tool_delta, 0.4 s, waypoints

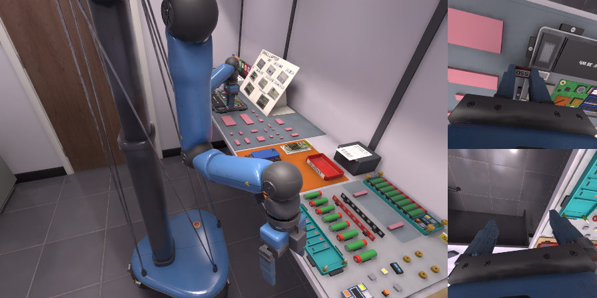R 155 513 269, 16 97 -20, 78 0 63, 94. L 52 552 1188, 0 100 -1, -35 1 94, 27. Base. Camera 602, 2 59 81, 100 -3 0

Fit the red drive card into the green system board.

R500500500 L475663499499500503498 B500500500
